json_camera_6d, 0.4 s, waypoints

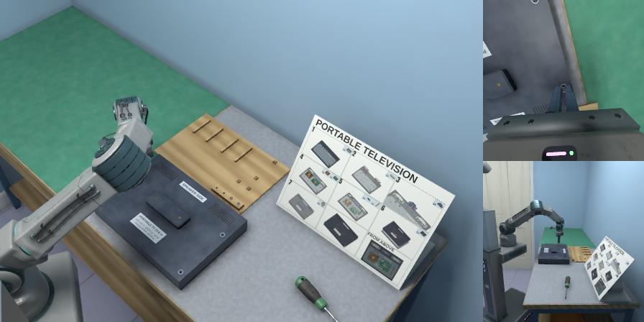R -299 14 1598, 1 66 75, -58 -60 54, 8. Base. Camera 1286, -1 -66 -75
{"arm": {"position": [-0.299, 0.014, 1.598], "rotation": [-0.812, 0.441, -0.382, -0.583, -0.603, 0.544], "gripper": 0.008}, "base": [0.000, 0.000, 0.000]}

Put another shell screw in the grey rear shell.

{"arm": {"position": [-0.299, 0.022, 1.608], "rotation": [-0.812, 0.443, -0.379, -0.583, -0.602, 0.546], "gripper": 0.000}, "base": [0.000, 0.000, 0.000]}
